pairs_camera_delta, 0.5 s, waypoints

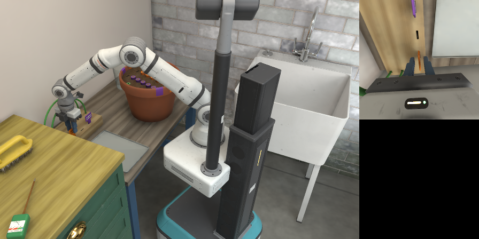R -507 46 1484, -2 80 60, 91 26 -32, 24. Base. Camera 1046, 1 -79 -61

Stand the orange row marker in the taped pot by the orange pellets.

position x=+0 y=+0 z=+0 rotation rx=+0.0 ry=-0.4 rz=-0.3 grip=-24 | base forward=+0 left=+0 turn_left=+0.0
